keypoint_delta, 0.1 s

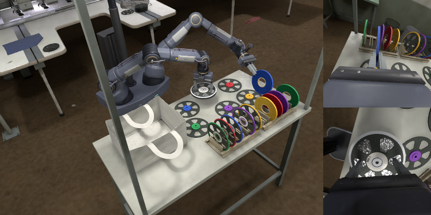R 159 970 1330, 0 100 0, 91 0 -42, 91. L 481 901 1351, 37 46 -80, -84 -20 -50, 6. Base. Camera 1051, -7 63 77, 99 11 0

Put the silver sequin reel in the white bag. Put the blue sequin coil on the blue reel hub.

R472463464507500504492500496 L467504517477509500469514494 B500500500
